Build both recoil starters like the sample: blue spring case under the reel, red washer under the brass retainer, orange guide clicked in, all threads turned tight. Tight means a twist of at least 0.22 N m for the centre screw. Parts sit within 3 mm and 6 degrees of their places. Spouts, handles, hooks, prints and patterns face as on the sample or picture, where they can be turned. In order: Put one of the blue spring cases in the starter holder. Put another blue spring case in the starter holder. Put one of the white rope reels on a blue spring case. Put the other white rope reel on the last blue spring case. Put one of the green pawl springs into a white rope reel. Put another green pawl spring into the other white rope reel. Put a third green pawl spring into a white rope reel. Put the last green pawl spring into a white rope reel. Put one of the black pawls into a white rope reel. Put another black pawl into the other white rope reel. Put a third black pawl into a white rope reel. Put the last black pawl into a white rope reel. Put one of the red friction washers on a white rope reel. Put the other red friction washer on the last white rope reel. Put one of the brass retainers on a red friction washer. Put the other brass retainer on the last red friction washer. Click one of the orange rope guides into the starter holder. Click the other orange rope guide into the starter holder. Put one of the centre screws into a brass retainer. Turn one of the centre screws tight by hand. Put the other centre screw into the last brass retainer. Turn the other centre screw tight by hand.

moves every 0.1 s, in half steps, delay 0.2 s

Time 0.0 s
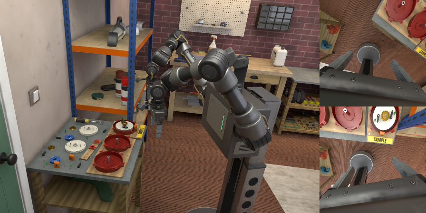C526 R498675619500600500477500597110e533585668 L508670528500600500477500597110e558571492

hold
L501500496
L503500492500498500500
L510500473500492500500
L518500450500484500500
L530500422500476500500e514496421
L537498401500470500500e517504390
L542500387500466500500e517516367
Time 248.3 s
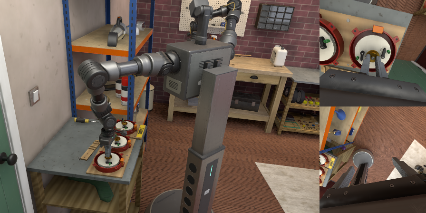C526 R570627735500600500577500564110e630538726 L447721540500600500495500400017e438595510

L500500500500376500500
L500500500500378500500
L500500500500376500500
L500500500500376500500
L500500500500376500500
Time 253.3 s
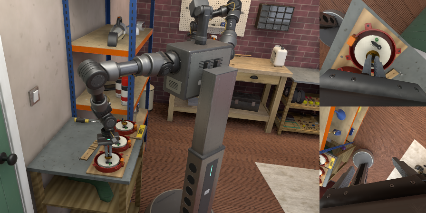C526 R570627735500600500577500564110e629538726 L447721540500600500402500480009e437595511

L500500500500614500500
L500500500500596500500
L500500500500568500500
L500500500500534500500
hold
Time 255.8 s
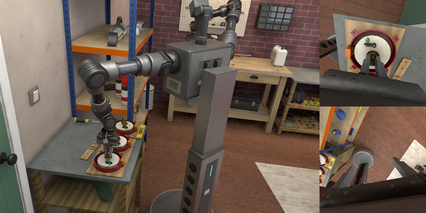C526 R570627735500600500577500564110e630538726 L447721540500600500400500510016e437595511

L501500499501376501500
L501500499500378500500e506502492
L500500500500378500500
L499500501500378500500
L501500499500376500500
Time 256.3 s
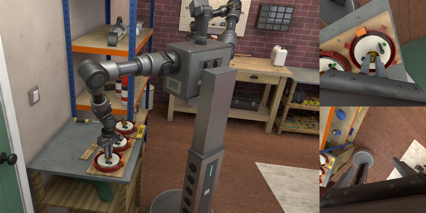C526 R570627735500600500577500564110e630538726 L447721540500600500439500421016e437595511

L500498500500378500500
L500498500500378500500
L500500500500376500500
L500500500500376500500
L500500500500376500500
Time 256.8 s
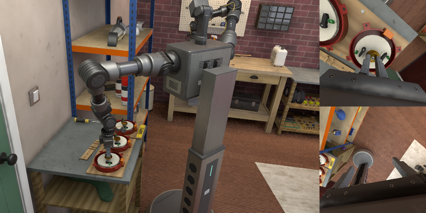C526 R570627735500600500577500564110e630538726 L447721540500600500535500406016e438595510

L500500500500376500500
L500500500500378500500
L501500501500378500500
L500500500500376500500
L500500500500374500500
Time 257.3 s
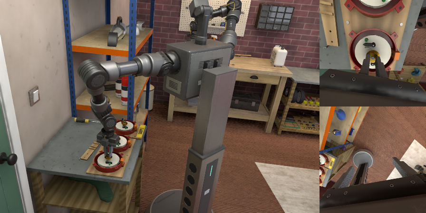C526 R570627735500600500577500564110e630538726 L447721540500600500598500479016e437595511

L500500500500376500500
L500498500500378500500
L500500500500376500500
L500500500500376500500
L501500499500378500500
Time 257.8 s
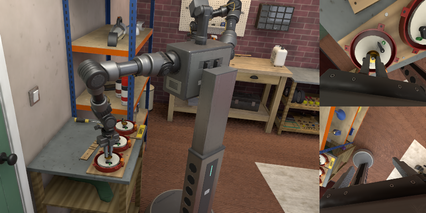C526 R570627735500600500577500564110e630538726 L447721540500600500569500573016e437595511

L500498500500386500500e506502492
L500498500501404501500
L500500503501432501500
L501500499500466500500
hold
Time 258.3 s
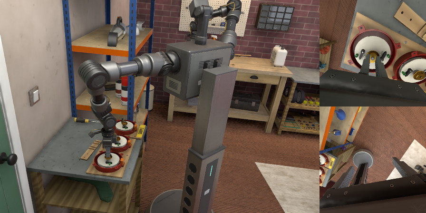C526 R570627735500600500577500564110e630538726 L447721540499600500485500599016e438596510

L500500500
L500500500500500500492
hold
hold
hold
L501500499500500500497
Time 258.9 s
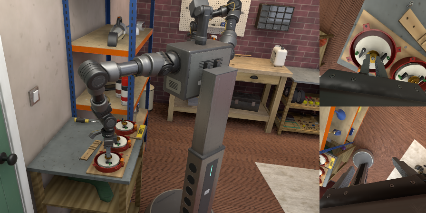C526 R570627735500600500577500564110e630538726 L447721540500600500476500597016e438596510

hold
L500500500500516500500
L500500500500542500500
L500500500500572500500
L501500499500598500500
L501500499499616501500
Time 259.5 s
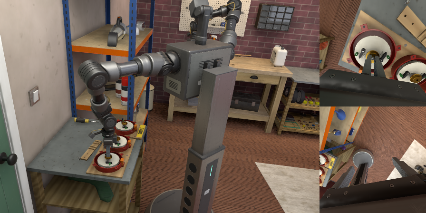C526 R570627735500600500577500564110e630538726 L447721540500600500487500599009e438596510

L501500499499622501500
L501500499499622499500
L501500499499622499500
L501500499500622500500
L500500497500624500500
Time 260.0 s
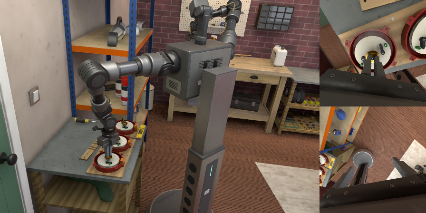C526 R570627735500600500577500564110e630538726 L447721540500600500570500572009e438595510

L500500497500622500500
L500500497499624501500
L500500497499624501500
L499500499499626501500
L500500500500624500500
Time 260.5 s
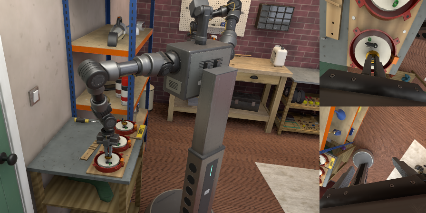C526 R570627735500600500577500564110e630538726 L447721540500600501598500480009e437595511

L501500501500624500500
L500500500500624500500
L501500499500624500500
L501500499500624500500e503502494
L501500499499626501500
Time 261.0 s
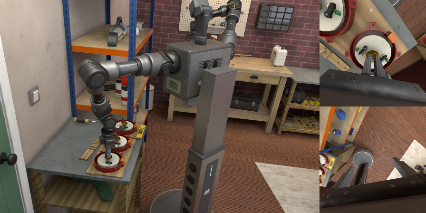C526 R570627735500600500577500564110e630538726 L447721540500600500534500406010e437595511

L499500499499622501500
L500500500500622500500
L500500500499624499500
L500500500500624500500
L500500500500624500500
